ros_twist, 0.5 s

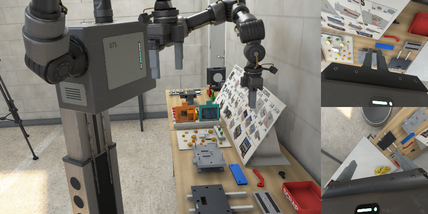R 369 -117 483, 0 0 -100, 0 100 0, 110. L 477 336 256, 0 0 -100, 50 -87 0, 14. Base. Camera 770 -777 637, -52 79 -32, 85 53 -6

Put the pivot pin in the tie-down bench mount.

right_twist: {linear: {x: 0.000, y: 0.000, z: 0.000}, angular: {x: 0.00, y: 0.00, z: 0.00}}
right_gripper: {position: 0.110}
left_twist: {linear: {x: 0.000, y: 0.000, z: -0.001}, angular: {x: 0.00, y: 0.00, z: 0.00}}
left_gripper: {position: 0.014}
cmd_vel: {linear: {x: -0.002, y: 0.000}, angular: {z: 0.581}}
